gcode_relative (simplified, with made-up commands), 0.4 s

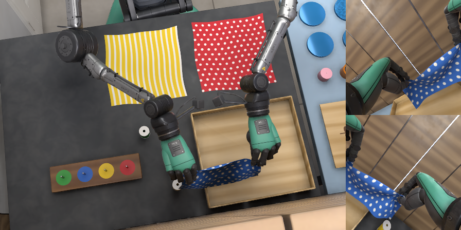R 791 -70 170, 59 6 -81, 80 10 59, 0, tips 15 31 124, 24 44 124, 6 44 124, -10 43 56, -22 42 51. L 795 118 166, 58 -7 -81, -80 7 -59, 0, tips 15 -34 124, 24 -45 124, 6 -43 124, -10 -43 56, -22 -41 51. Base. Camera 879 -151 1327, -23 7 -97, 26 97 1

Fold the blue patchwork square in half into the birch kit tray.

T1 G91 G1 X30.5 Y77.4 Z-3.6 A1.2 B-5.8 C-2.9 S0.0
T2 G91 G1 X39.3 Y78.4 Z-3.9 A0.1 B-5.6 C-2.7 S0.0
